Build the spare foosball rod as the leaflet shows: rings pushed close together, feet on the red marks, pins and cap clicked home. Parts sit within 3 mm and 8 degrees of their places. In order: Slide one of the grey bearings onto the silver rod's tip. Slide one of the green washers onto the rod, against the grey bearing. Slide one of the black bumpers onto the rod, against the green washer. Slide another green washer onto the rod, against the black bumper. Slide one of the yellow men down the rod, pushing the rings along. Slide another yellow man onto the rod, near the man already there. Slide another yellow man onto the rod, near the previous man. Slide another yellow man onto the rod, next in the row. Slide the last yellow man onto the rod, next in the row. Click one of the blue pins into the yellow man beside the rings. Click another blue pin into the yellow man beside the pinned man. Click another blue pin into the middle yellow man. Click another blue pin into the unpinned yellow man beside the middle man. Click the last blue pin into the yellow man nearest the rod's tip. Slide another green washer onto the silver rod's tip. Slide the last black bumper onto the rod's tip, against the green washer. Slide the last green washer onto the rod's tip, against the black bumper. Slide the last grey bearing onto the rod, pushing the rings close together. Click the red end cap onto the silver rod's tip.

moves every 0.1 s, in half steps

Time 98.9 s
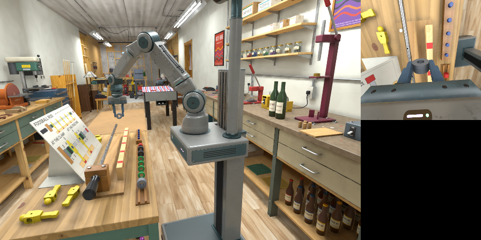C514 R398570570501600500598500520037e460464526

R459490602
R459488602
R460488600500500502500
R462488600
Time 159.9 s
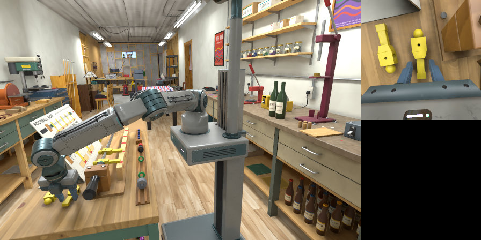C514 R393611413497594535600500509038e471529428

hold
hold
R500500500500500500462
hold
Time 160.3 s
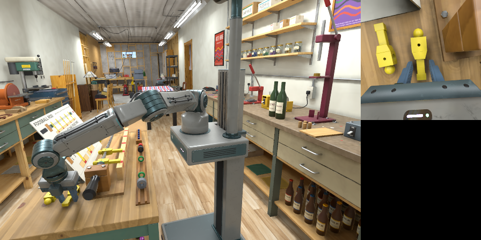C514 R393612414497594535600500509037e471530428

hold
hold
R500494500
R500476500
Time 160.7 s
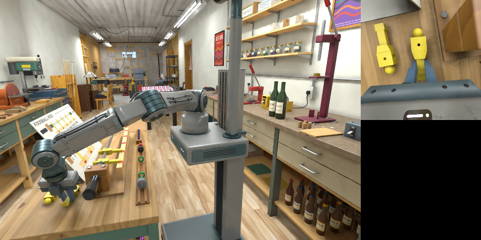C514 R393611413497594535600500509017e471529428

R500452500500496500500
R500424500498488500500
R498404500498484500500e522442500
R500394502500482500500
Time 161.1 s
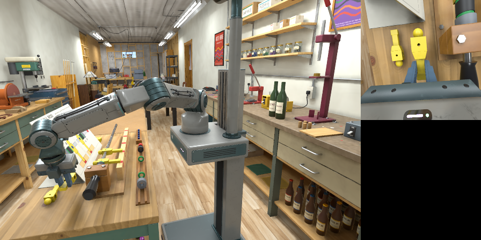C514 R393597413494594533599500516017e474519428

R499394504502480500500
R496396518500480500500
R497402536500480500500
R498420561500480500500
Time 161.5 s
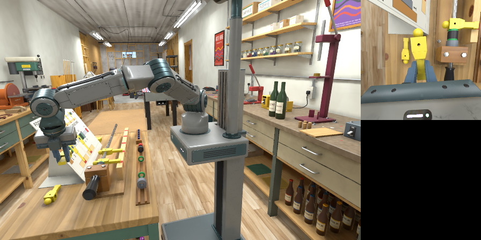C514 R393572419488594531594501533017e479504431

R498442581500480500500e529434520
R497468595500480498500
R496486603500480498500
R497496606500480500500
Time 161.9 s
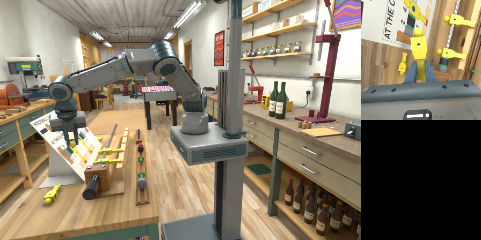C514 R392567440485595529588500547017e484490437

R499500606500480500500
R499502606500480500500
R497502607500482500500e494458538
R497502607500482500500
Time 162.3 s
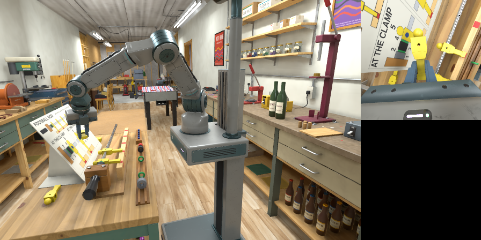C514 R392567461481595526581500558017e484479445

R497500606500480500500
R497500606500480500500
R497502606500480500500
R497502606500480500500
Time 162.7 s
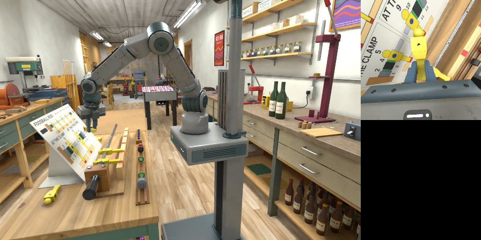C514 R391568486477595522570500572017e480470458

R499502606500480498500
R499502608500480498500
R499502608500480500500
R499502606500482500500
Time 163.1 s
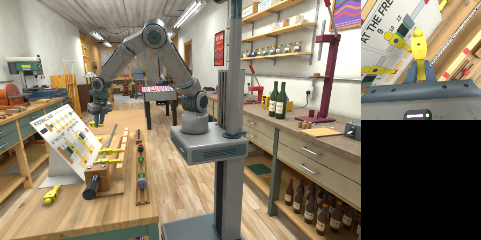C514 R390569510475595518558500582017e474463474

R499502606500482500500e475484573
R499502606500480500500e475488575
R499502606500480498500
R499502608500480498500
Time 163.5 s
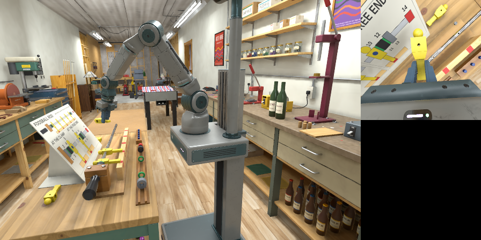C514 R390569533473595514545500589017e468460491

R499502606500480500500
R499500606500480500500
R501500606500480500500
R499502606500480500500
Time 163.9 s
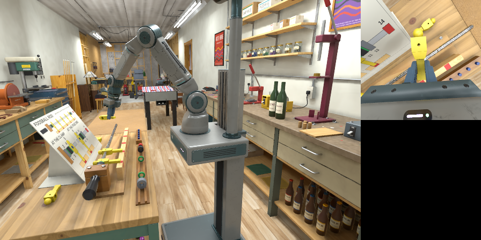C514 R390570553472595510533500595017e464460508

R499504606500480500500
R499504606500480500500e478522571
R501502606500480498500
R499502606500480498500
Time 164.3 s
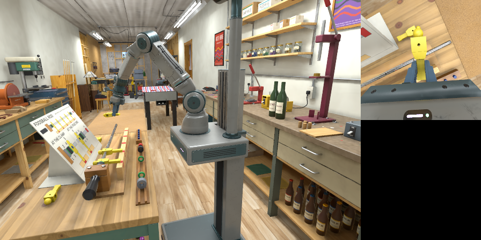C514 R389570579472596505516500599017e459464524

R499502606500480500500
R501502606500480500500
R502504604500480500500
R500514602500480500500
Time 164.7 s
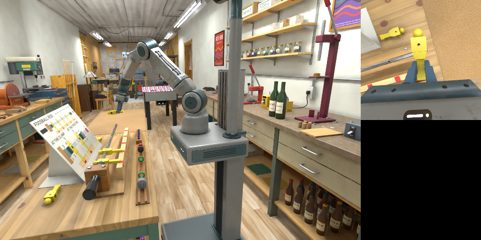C514 R389571599472596501502500600017e456472541

R501526598500480500500
R503544576500482500500
R504562550500484500500e484552550
R504574519502484500500e485544534
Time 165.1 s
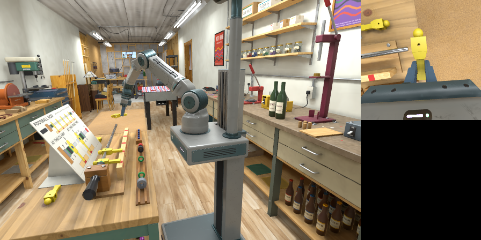C514 R390582617473596496487501599017e452484556

R504578499502486500500e489536524
R506562489500490500500e491524515
R503542486
R500520490
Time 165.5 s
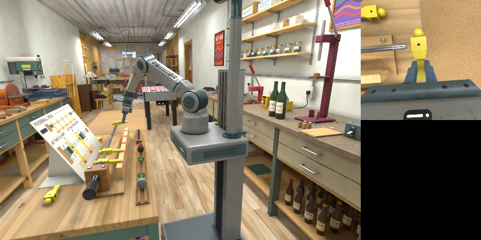C514 R390595615473596494480500598017e450490559

R501506496
hold
hold
R501500494
R503500486500500502500
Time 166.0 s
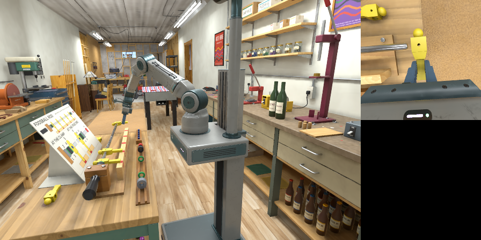C514 R390595614473596494480500598017e450490559

R504500480
R505500476
R503498474
R506500473
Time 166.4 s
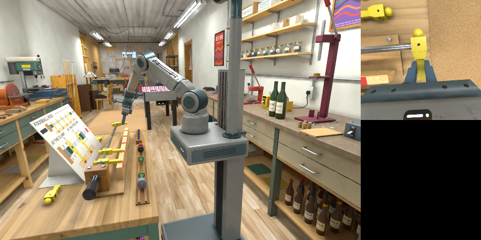C514 R391595609472596494480500598017e451487557

R508500471
R506500471
R506500469
R507498463
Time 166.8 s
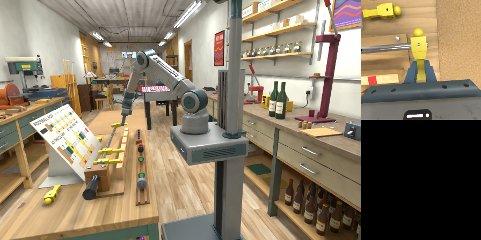C514 R392595603472596494480500598017e452483554

R511498445
R515500424
R519498406
R520498398
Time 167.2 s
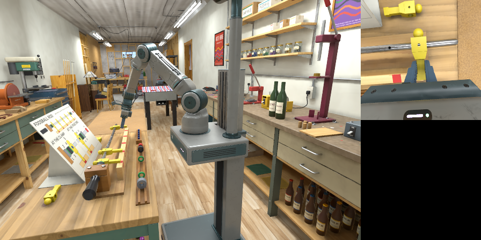C514 R396595585472596495480500598017e454476547

R521500396e513464445
R521500394e513466445
R522498392e516468452
R521498394
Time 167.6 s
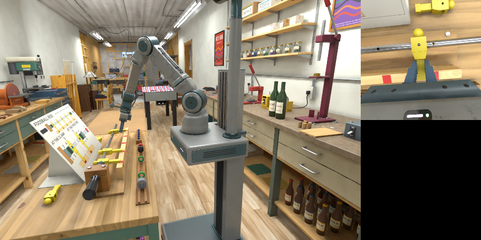C514 R401595561472596494480500598017e458468536

R521500396
R521500394
R521498394
R521498394
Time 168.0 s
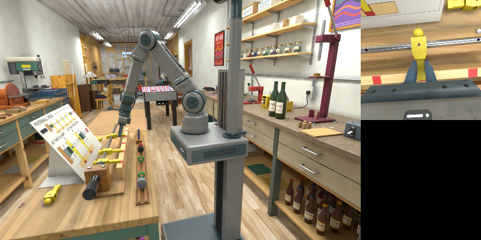C514 R405595541472596494480500598017e461463527

R521500396
R520500402
R516500422
R512500441500498502500
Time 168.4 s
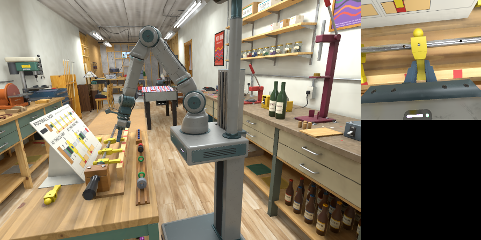C514 R409595519472596494480500598017e464460518

R509504455499498506500
R507504465496500509500
R504502480496500507500
R501500494
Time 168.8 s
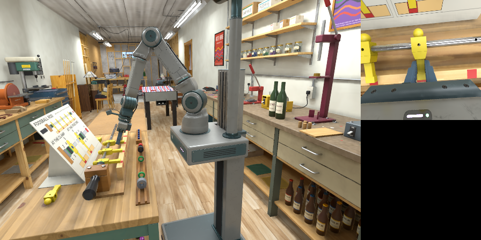C514 R410596513467594493480500598017e465461527

hold
hold
R500500502500500500513
hold
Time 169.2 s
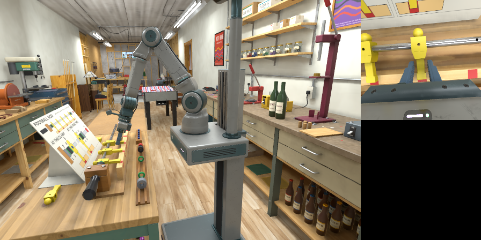C514 R410596513467594493480500598030e465461527

hold
hold
R500498500
R502480500
R502458498502500500497
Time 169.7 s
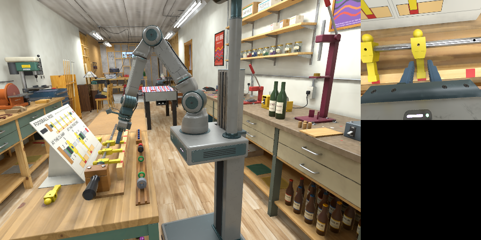C514 R410593513467594493480500598029e466459525

R502442488
R502436480
R503436474500500500500e561472441
R509442453500496498500e561476461
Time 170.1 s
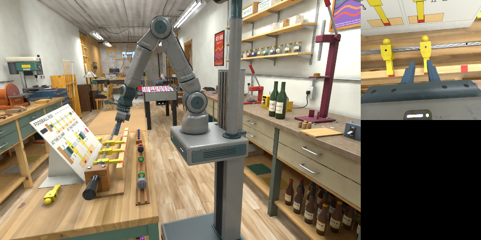C514 R411579508467594493479500598027e478452507

R517450428505488495500e557482460
R521468404510476492500
R522486398513468488500
R523496396515464487500
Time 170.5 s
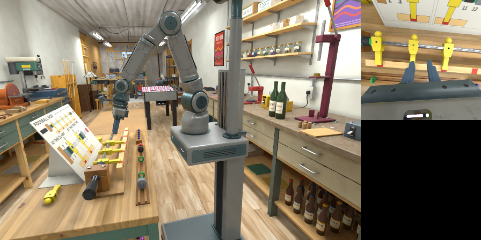C514 R416573488475597495461495592027e488450498

R523500395516462489500
R523500395516462491500
R525502397516462491500
R522502398518464491500
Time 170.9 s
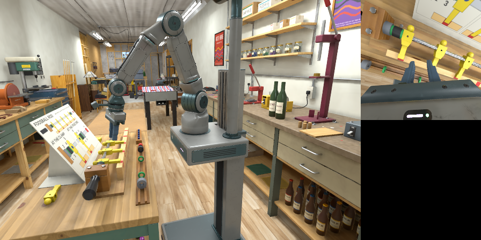C514 R421573468481598500439488578027e489452487

R518502398518464493500
R502502396517464495500
R483504401519464496500
R456508414523458498500
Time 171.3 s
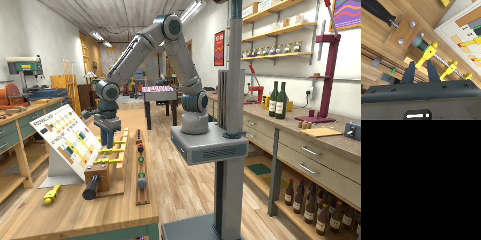C514 R420574444484598512417480553027e487457473

R430512431524454501500
R409512453526452503500e455556438
R398512471525452505500e453558448
R392514478525452509500
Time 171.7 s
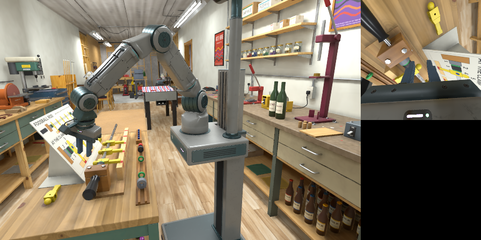C514 R400576434475594524406471515027e477470460

R389516484522452513500
R393528485520458514500
R401544486516466513500
R421564486508478510500
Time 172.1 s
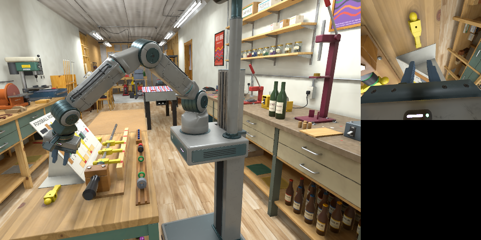C514 R378584430460587527409463483027e466483453

R442580493
R468576496
R486560499
R496534501
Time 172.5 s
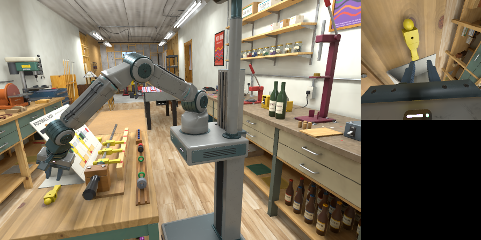C514 R372598429458587527409462481027e459496449

R500512502
hold
hold
R500516500510502492500
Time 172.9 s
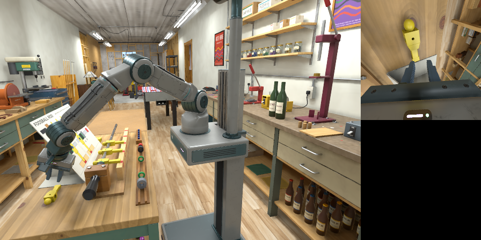C514 R372599429458587527409462481027e459497448

R500532502518504483500
R498544502520506482500
R498540502518504483500
R500536500510502490500
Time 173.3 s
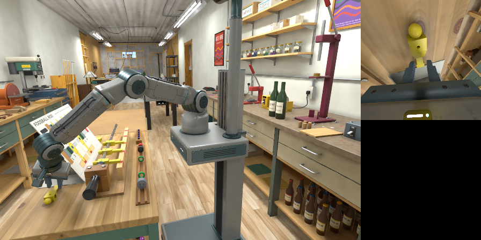C514 R372608429471587540405477480027e452511447

R500530502
R502518502
R500504500500500500473
R500500500
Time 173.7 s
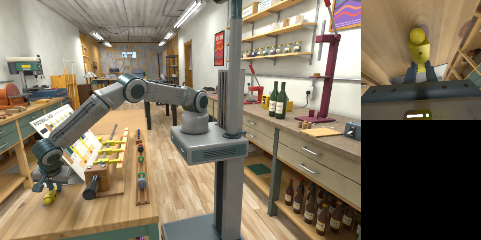C514 R372611429471587541405478480019e451515446

hold
hold
hold
hold
R500500500
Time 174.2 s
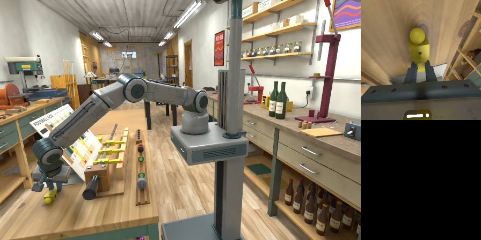C514 R372611429471587541404478480018e451515446

R500486500
R502468498500504502500
R514450493498512500500
R527436485498522500500
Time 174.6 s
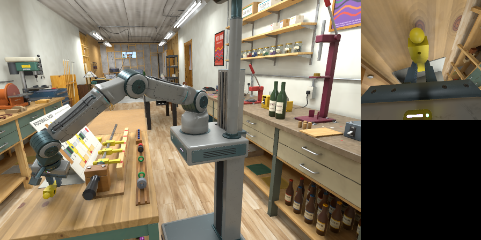C514 R374603428474587542403477487017e452511447

R544424482498532500500
R558414485498540500500
R572414496498550498500
R582422506496562497500
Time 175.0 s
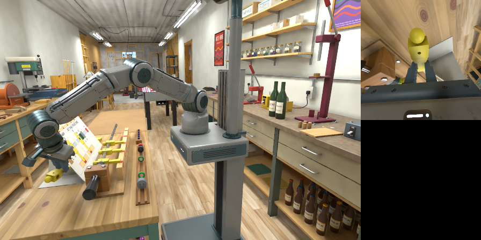C514 R387585426489588546404478519017e458501447

R590434518495570497500e533440511
R595444533493574496500
R587454552492576498500
R571464573492574498500
